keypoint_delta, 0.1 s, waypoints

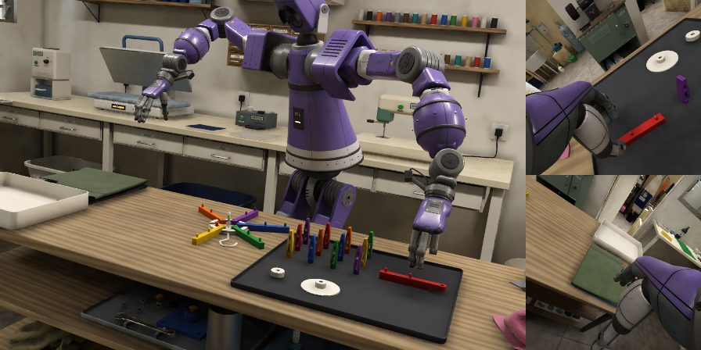R -360 267 1964, 0 100 0, -56 0 -83, 96, tips 15 -12 123, 21 106 124, 4 106 125, -13 107 122. L 385 418 1166, 0 100 1, 42 -1 91, 37, tips 15 -21 124, 24 -73 126, 7 -73 126, -10 -40 66. Base. Camera 489, 2 22 98, 100 -9 0

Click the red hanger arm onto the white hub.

R501500500499499500499499500 L504520499498500493503499501t500500500i500500500m500500500r500500500 B500499500
